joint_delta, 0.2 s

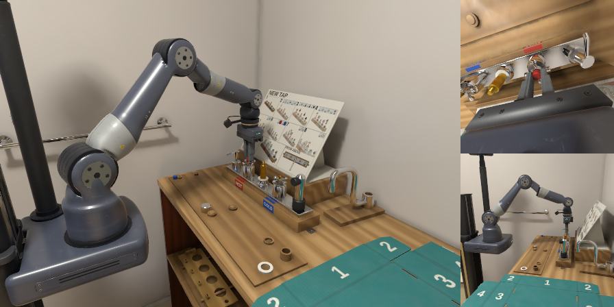R joints -14 51 59 0 70 13, 615 137 128, 0 0 -100, 0 100 0, 17. Torso joints 550. Base. Camera 51 -730 510, 46 82 -34, 87 -49 -1

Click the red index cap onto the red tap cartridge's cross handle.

R500503500500497500483 B500500500
